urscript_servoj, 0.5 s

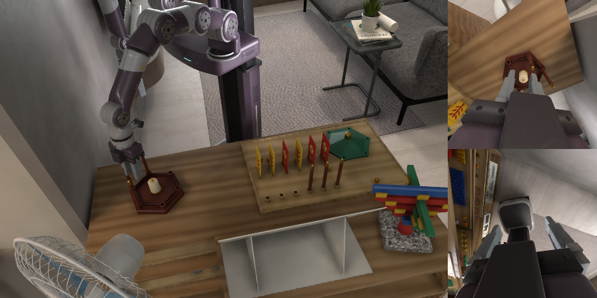R joints -14 28 27 124 0 1 13, 329 -118 170, 0 -1 -100, 0 -100 1, 94. L joints 16 58 4 68 -1 43 4, 588 351 203, 8 3 -100, 34 -94 0, 32. Torso joints 777. Base. Camera 769 1152 996, -40 -60 -70, -77 63 -10
servoj([-0.2399, 0.4855, 0.4662, 2.1672, 0.0073, 0.0107, 0.2325]) # right
rq_move(0) # right
servoj([0.2839, 1.0199, 0.0733, 1.1954, -0.0199, 0.7538, 0.0746]) # left
rq_move(169) # left
set_torso([0.777])
set_base([0.000, 0.000, 0.0000])

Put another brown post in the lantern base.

servoj([-0.2397, 0.4861, 0.4646, 2.1666, 0.0129, 0.0120, 0.2263]) # right
servoj([0.5031, 0.7791, 0.1830, 1.4923, 0.0099, 0.6108, -0.2045]) # left
set_base([0.000, 0.000, -0.0001])
